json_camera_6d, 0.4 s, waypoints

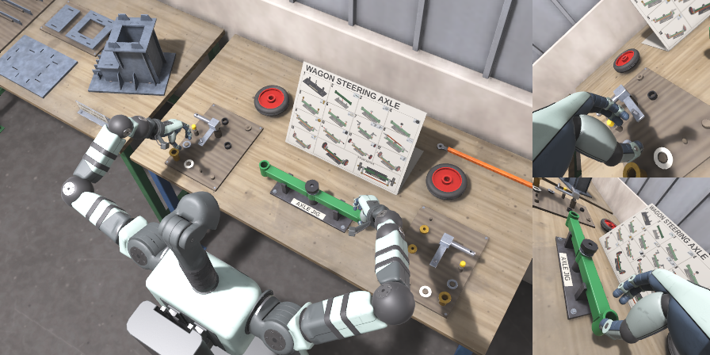R 268 109 1768, -13 44 89, -10 -90 43, 33, tips 13 18 104, 20 63 105, 5 63 105, -8 34 55. L -269 -115 1992, 29 58 76, -55 75 -37, 34, tips 13 -18 104, 19 -64 105, 5 -65 105, -8 -34 55. Base. Camera 1743, -11 -50 -86
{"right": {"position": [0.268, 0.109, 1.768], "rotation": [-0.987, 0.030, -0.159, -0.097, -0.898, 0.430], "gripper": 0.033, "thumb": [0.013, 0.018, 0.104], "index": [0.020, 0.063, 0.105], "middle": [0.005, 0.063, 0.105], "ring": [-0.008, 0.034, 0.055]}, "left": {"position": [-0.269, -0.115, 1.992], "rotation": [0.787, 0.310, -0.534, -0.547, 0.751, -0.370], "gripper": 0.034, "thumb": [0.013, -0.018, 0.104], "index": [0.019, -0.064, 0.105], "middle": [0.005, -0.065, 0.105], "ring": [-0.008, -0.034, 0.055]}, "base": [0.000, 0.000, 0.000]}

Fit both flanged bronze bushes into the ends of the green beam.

{"right": {"position": [0.383, 0.199, 1.703], "rotation": [-0.927, -0.324, -0.189, 0.230, -0.889, 0.395], "gripper": 0.039, "thumb": [0.013, 0.014, 0.105], "index": [0.020, 0.065, 0.106], "middle": [0.005, 0.066, 0.105], "ring": [-0.008, 0.034, 0.055]}, "left": {"position": [-0.297, -0.112, 2.022], "rotation": [0.724, 0.189, -0.663, -0.543, 0.749, -0.379], "gripper": 0.039, "thumb": [0.013, -0.013, 0.105], "index": [0.020, -0.065, 0.105], "middle": [0.005, -0.065, 0.105], "ring": [-0.008, -0.034, 0.055]}, "base": [0.000, 0.000, 0.000]}
